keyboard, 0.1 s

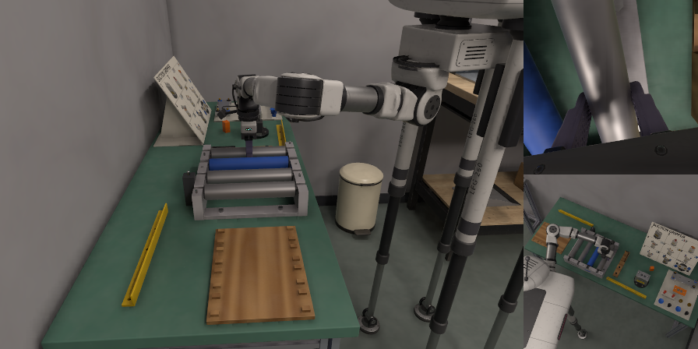R -48 496 1077, 0 100 0, -5 0 100, 42. Base. Camera 553, -1 47 88, 100 1 0

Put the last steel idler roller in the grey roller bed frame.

> f2 z15
